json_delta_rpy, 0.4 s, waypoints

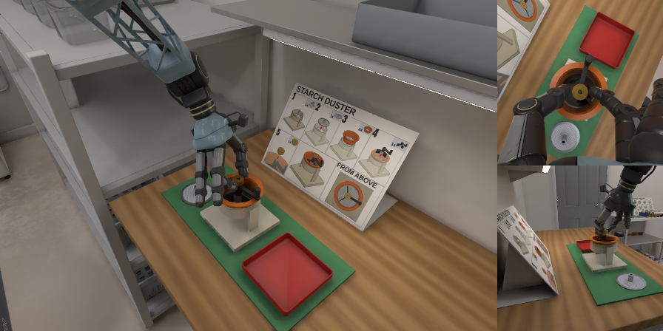R 698 4 171, 16 -44 -88, -91 -41 4, 32, tips 0 -28 176, 30 124 157, 0 27 178, -30 122 160. Camera 337 -498 686, 49 62 -61, 78 -62 0

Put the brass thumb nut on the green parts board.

{"arm": {"position": {"x": 1.2, "y": -0.4, "z": -0.1}, "rotation": {"roll": 0.0, "pitch": -0.1, "yaw": 0.1}, "grip": 0.18, "thumb": {"thumb_x": 0.0, "thumb_y": 3.1, "thumb_z": 0.1}, "index": {"index_x": 0.0, "index_y": -0.5, "index_z": 0.7}, "middle": {"middle_x": 0.0, "middle_y": -4.0, "middle_z": 0.0}, "ring": {"ring_x": 0.0, "ring_y": 3.0, "ring_z": -3.0}}}
